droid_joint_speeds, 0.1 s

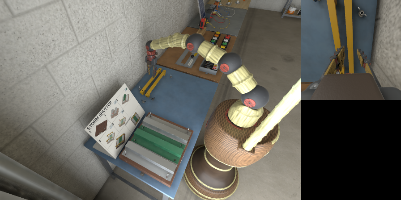R joints 17 56 15 47 0 61 -107, 798 -228 900, 0 0 -100, 100 1 0, 44. Torso joints 259. Base. Camera 226 769 1834, 34 -57 -75, -87 -49 -3

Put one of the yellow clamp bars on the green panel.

[-0.06, 0.05, 0.07, 0.04, 0.00, -0.16, 0.05, 0.67, 0.000, 0.000, 0.000, 0.00]
